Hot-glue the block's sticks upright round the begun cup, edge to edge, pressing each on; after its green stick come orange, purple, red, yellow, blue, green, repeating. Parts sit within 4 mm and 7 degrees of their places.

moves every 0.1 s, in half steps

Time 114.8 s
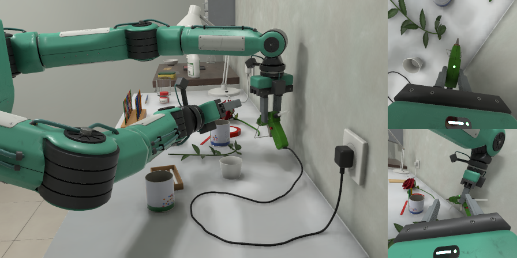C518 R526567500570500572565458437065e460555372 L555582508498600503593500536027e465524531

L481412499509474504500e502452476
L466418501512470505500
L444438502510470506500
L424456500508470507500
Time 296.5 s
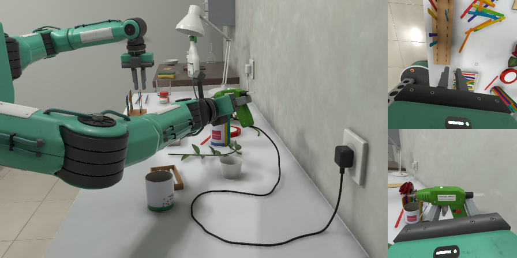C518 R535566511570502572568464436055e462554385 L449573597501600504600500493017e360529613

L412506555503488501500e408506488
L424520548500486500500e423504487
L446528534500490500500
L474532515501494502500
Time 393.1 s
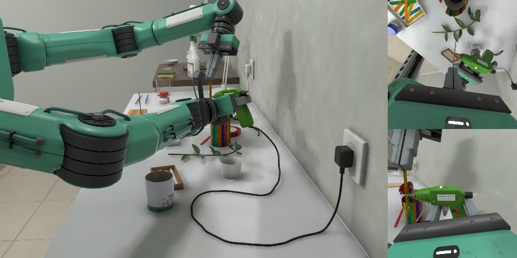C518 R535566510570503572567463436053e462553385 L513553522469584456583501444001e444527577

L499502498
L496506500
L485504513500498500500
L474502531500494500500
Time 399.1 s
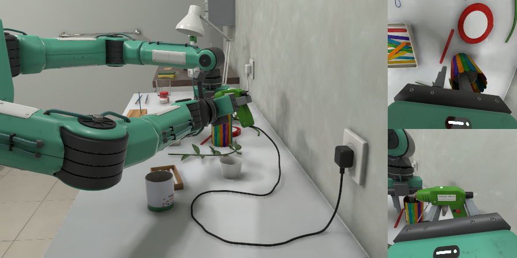C518 R535566511570502572567463436056e462554385 L515598548500600500598500481030e431536589

L497528499
L496514498
hold
hold
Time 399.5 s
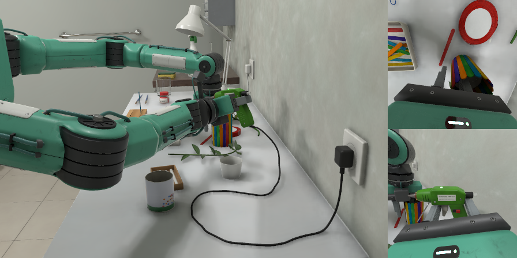C518 R535566511570502572567463436056e462554385 L515601548500600500598500481030e431537589

L499496498500500500477
hold
hold
hold
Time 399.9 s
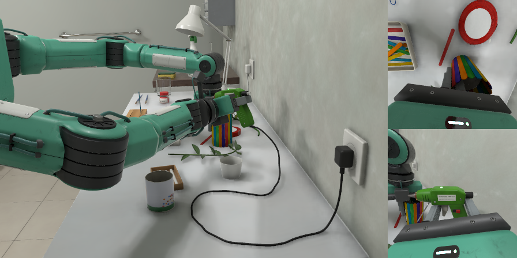C518 R535566511570502572567463436056e462554385 L515601548500600500598500481006e431537589

L497498499500502500500
L497498502500508500500
L495498503500514500500
L496498505500518500500e500494500
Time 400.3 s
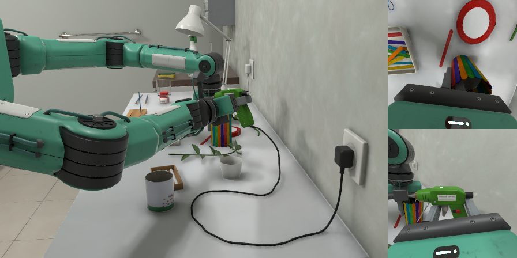C518 R535566511570502572567463436056e462554385 L515601549500600499597500474006e431537589

L496498505502518499500
L496498505502518499500
L495498503500516500500
L497498502500510500500
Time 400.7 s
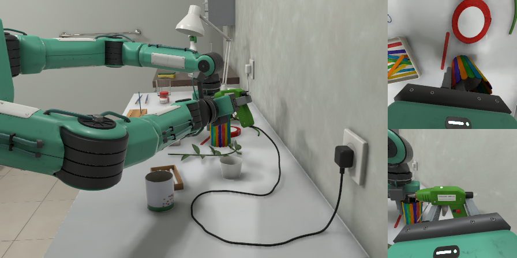C518 R535566511570502572567463436056e462554385 L514601550500600500593500463006e430536590

hold
hold
L497498499500500500514
hold
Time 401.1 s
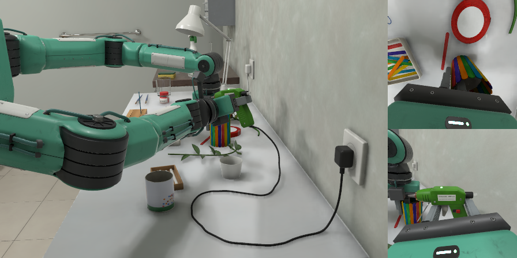C518 R535566511570502572567463436056e462554385 L514601550500600499592500461020e430536590

hold
L498496497
L498494497
L498482497
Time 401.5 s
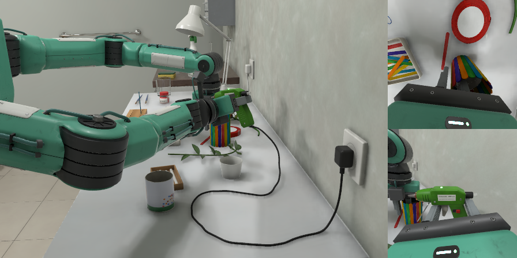C518 R535566511570502572567463436056e462554385 L514601550500600500592500461020e430536590

L499466498
L497440499
L496418500
L494402501497496502500
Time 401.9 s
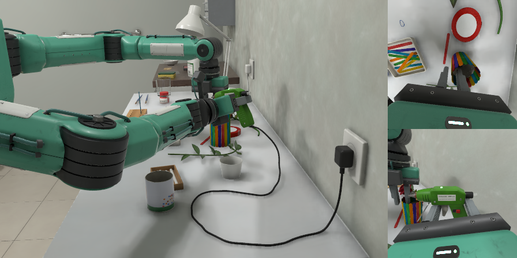C518 R535566511570502572567463436056e462554385 L514587550500600499592499462020e429533591

Re500500504 L483402507490490503500e494466506
L462432534486488504500
L438470561486488504497
L427492574486490504500
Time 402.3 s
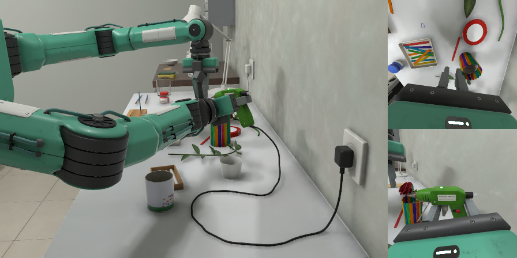C518 R535566511570502572567463436056e462553385 L505575560498599489595499470017e421528597

L426496575488490503500
L425498573488490503500
L426498572488490503500
L427496574488490503500
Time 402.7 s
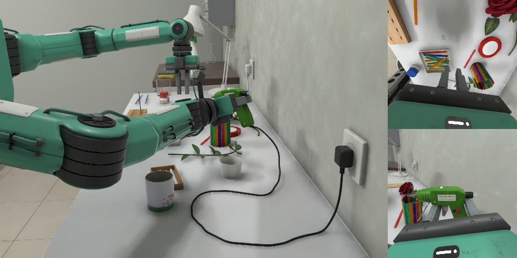C518 R535566510570502572567463436056e462553385 L489575577498598480597498478017e402530607

L427498574488490503500
L426498575488490503500
L427496574488490503500
L426496575488490503500
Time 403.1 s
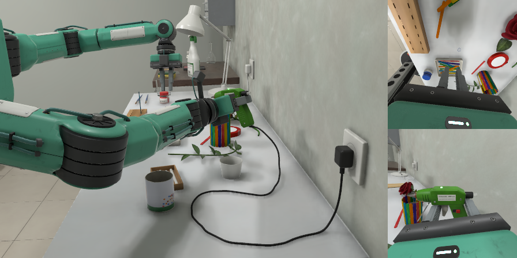C518 R535566511570502572567463436056e462554385 L474575594498595470599497485017e384529612

L427498574488490503500
L426498575488490503500
L426496575488490503500
L427496574488490503500
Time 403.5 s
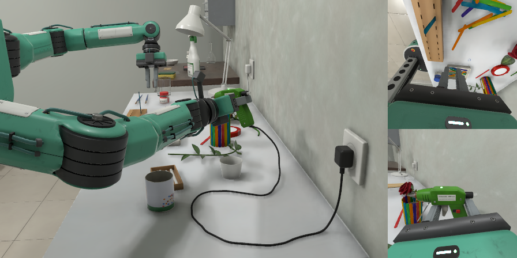C518 R535566511570502572567463436056e462554385 L459575611499592461600498493017e369528613

L428496571489490502500
L432500567489490502500e465500499
L442506559489492502500e478506501
L463516535492494502500
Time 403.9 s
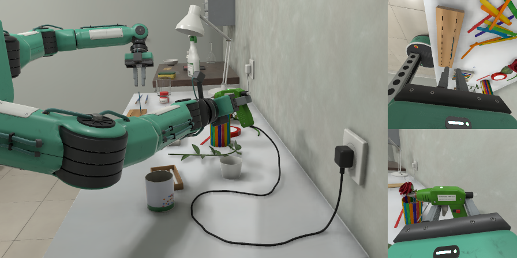C518 R535566511570502572567463436056e462554385 L445576625501588453600499501017e360527613

L485520513496496500500
L496514500498498501500
hold
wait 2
L497498499
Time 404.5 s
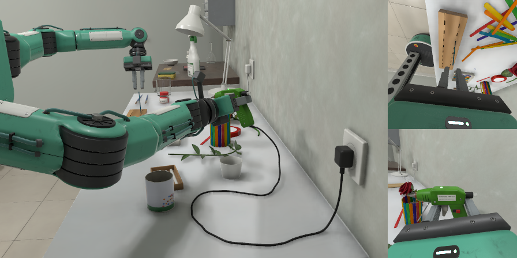C518 R535566511570502572567463436056e462554385 L445579626501587452600500502017e359527613

hold
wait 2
L498504497
L498512497
L497516499
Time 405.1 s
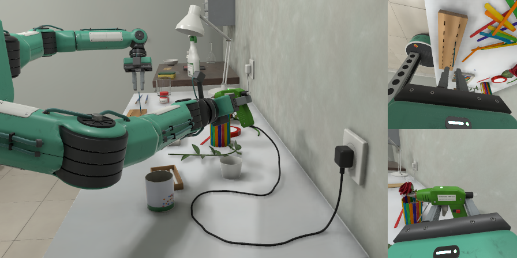C518 R535566511570502572567463436056e462554385 L445580626501588452600500502017e359527613

L497516499
hold
hold
L499496498500500500483
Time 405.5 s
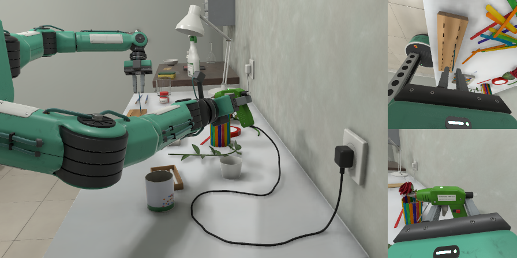C518 R535566511570502572567463436056e462554385 L444583626501587452600500502017e359527613

hold
hold
L498498497
L498496497499500498500
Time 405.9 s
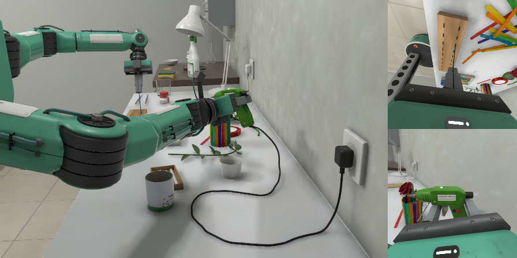C518 R535566511570502572567463436056e462554385 L445583626501587451600500502001e359527613

L498492501496500500500
L498484504493500500500
L498466501
L499442498
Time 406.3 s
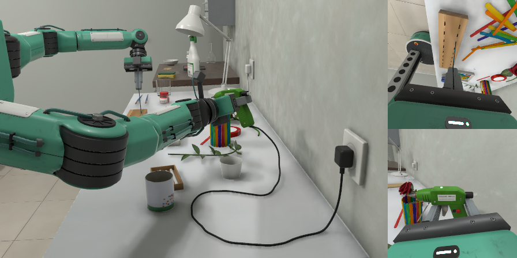C518 R535566511570502572567463436056e462554385 L444578627501586448600500502001e360527613

L498418497
L496406498500502500500
L496426498500504500500
L498454497500504500500
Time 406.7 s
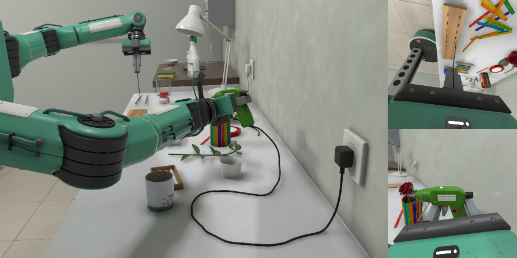C518 R535566510570502572567463436056e462554385 L444561627501586449600499500001e361527613

L498470497500504500500
L496472498
L496470498500504500500
L498468497
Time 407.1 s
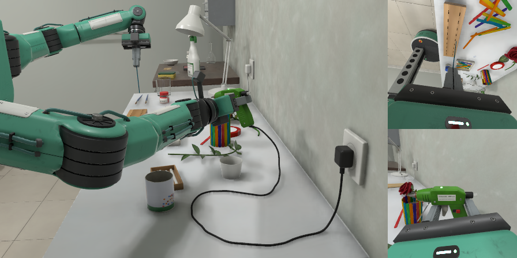C518 R535566511570502572567463436056e462554385 L444556627499586448600500498001e363527613

L498468497500504500500e518494499
Re499502505 L500472493500504500500e514484501
L507476484500504500500e516484500
Re500502504 L510480478500506500500e516486500
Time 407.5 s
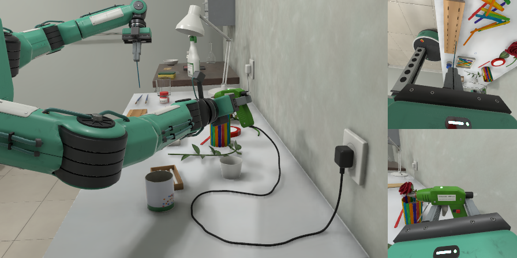C518 R535566511570502572567463436056e462554385 L445550625497586448600500494001e365525613

L513480474500506500500e517488497
L514478471500506500500e518488499
Re500500504 L512478472500506500500e516488500
L511484475e518496499
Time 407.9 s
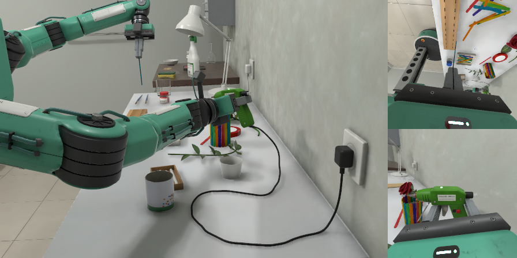C518 R535566511570502572567463436056e462554385 L448547620495586449600500490001e367522613

L514488471500504500500e518506499
L515492470500504500500e520510498
L514496471499504498500e521512500
L512498472499504498500e518514499
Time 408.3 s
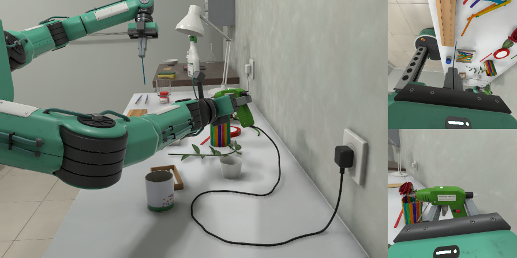C518 R535566511570502572567463436056e462554385 L452546614494586449599500487001e370521613

Re500500504 L510498473500504500500e516508500
L510498473500504500500e508478498
L516496461500504500500e505434493
L533490437499508498500e515408487
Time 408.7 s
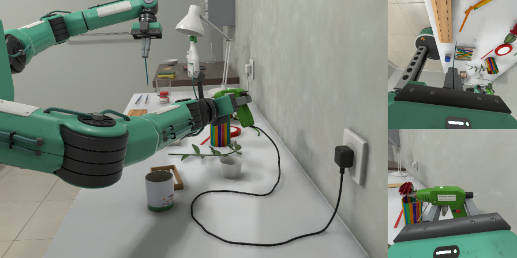C518 R535566511570502572567463436056e462553385 L456545607491586449599500484001e371516612

L545492418499512498500
L552494410500512500500
L554496409500512500500
L556494408499512498500
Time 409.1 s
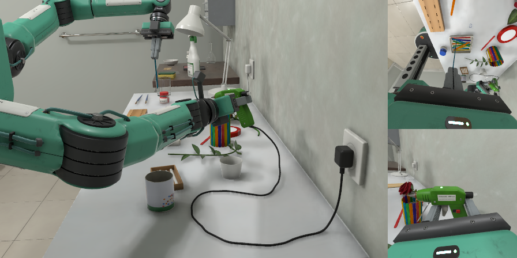C518 R535566511570502572567463436056e462553385 L468545588486585450597501474001e380499608

L555492406499512498500
L554492409499512498500
L554492409499514498500
L554492409499514498500e579454452
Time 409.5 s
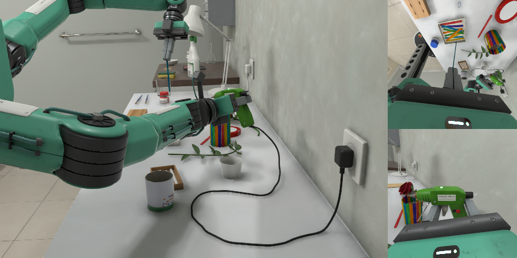C518 R535566511570502572567463436056e462553385 L480544568481585451593500464001e395488600

L554492409500512500500e579466452
L556490408500512500500e580488459
L557492410499512498500e579494457
L553494412499512498500e576502456
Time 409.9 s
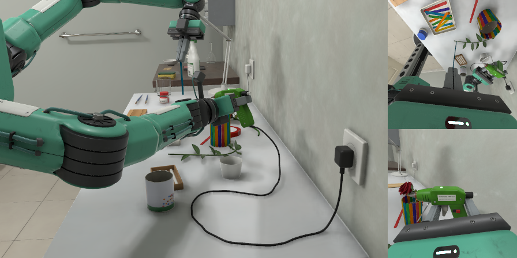C518 R535566511570502572567463436056e462553385 L492543549476585453590500456001e411483590

L554492409499512498500e579506452
L554492409499512498500e579514452
L552492414499512498500e577516449
L547496429500510500500e569522451
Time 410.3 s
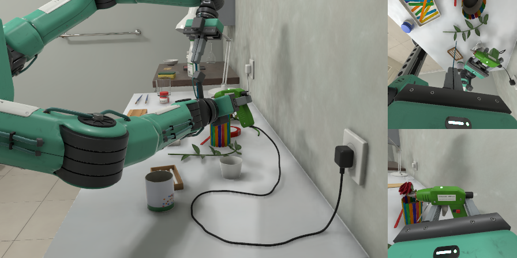C518 R535566510570502572567463436056e462553385 L504542530472585455585500447001e427485580

L539496448500508500500e558524457
L531496466e545518465
L520496479499504498500
L509496488
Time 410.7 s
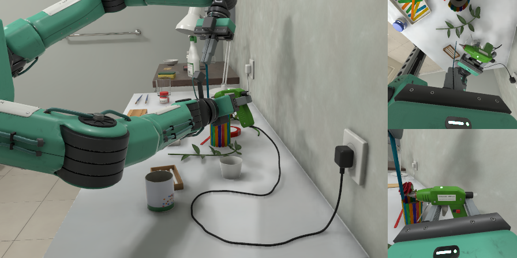C518 R535566511570502572567463436056e462553385 L511542524470585456583500444001e436488573

hold
L497498499
hold
hold
hold
